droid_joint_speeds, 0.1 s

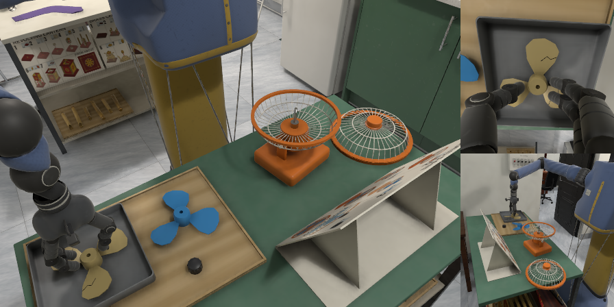R joints 117 75 -129 112 -75 1 -145, 603 -571 61, 0 0 -100, 0 -100 0, 46, tips 0 -35 176, 15 33 178, -15 33 178. Torso joints 688. Camera 1140 -468 755, -64 32 -70, 50 87 -5

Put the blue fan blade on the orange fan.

[0.06, 0.00, 0.08, 0.06, -0.12, 0.05, 0.11, 0.67, 0.000, 0.000, 0.000, 0.000, -0.011, 0.000, 0.000, 0.000, 0.000, 0.000]
